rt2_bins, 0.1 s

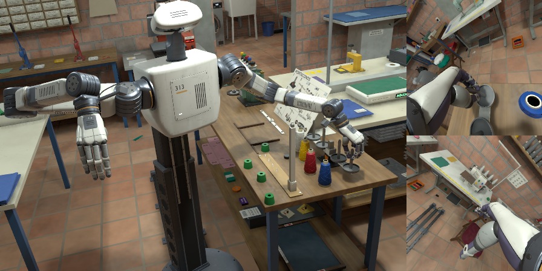R 358 -420 476, 0 0 -100, 96 -29 0, 96, tips 15 -12 123, 21 106 124, 4 106 125, -13 107 122, -28 104 102. L 387 600 116, -1 0 -100, -97 -24 1, 4, tips 16 -38 124, 23 -56 125, 6 -57 125, -10 -41 59, -21 -40 53. Base. Camera 1294 -637 976, -78 45 -44, 54 84 -10

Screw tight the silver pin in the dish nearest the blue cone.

0 128 128 128 128 128 128 0 128 128 128 128 128 128 128 128 128 128 128 128 128 128 128 128 128 128 128 128 94 255 128 128 128 128 128 128 128 128 128 128 128 128 128 128 127 128 128 128
